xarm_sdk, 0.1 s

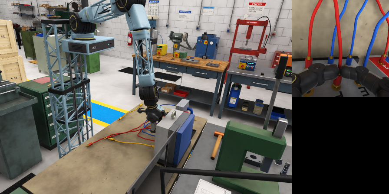R 691 -183 110, 19 32 -93, 3 94 33, 0, tips 0 -14 159, 30 95 177, 0 9 161, -30 94 177. Base. Camera 925 -1160 746, -29 87 -40, 94 34 5
arm.set_servo_cartesian([690.8, -183.4, 109.6, 160.6, 9.5, 174.6])
arm.set_gripper_position(0)
arm.move_thumb(0.0, -14.2, 159.4)
arm.move_index(30.3, 94.8, 176.6)
arm.move_middle(0.0, 8.7, 161.1)
arm.move_ring(-30.3, 94.1, 176.7)
base.move(0.0, 0.0, 0.0)

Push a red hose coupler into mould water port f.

arm.set_servo_cartesian([696.5, -184.7, 111.6, 160.7, 9.9, 174.7])
arm.move_thumb(0.0, -3.4, 152.5)
arm.move_index(30.3, 94.0, 176.1)
arm.move_middle(0.0, -6.7, 151.5)
arm.move_ring(-30.3, 94.7, 176.0)
base.move(0.2, 0.0, 0.0)
